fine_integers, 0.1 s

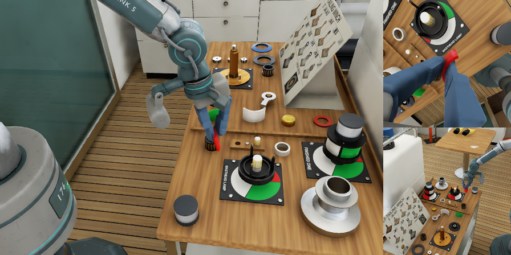R 599 -75 137, 19 -3 -98, -97 -17 -18, 7. Camera 473 -624 634, 10 76 -64, 98 -19 -7
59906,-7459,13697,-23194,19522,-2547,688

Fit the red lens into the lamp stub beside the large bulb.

65600,-9167,16256,-24829,17189,-3431,0
